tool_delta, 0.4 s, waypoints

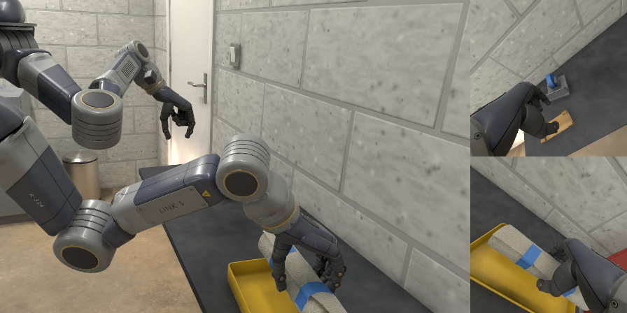R 121 373 498, 0 100 -1, 94 0 33, 46, tips 17 16 125, 21 78 126, 4 77 126, -13 77 122, -28 74 109. L -147 283 1007, 0 100 0, -93 0 -36, 24, tips 15 -20 125, 15 -73 125, 6 -44 74, -10 -40 66, -21 -39 60. Base. Camera 483, 1 32 95, 100 -5 0

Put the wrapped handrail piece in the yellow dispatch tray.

R500500541500500500485t500525495i500486497m500491498r500497499l500500500 L500500500500500500499t500500500i500501500m500500500r500500500l500500500 B500500500
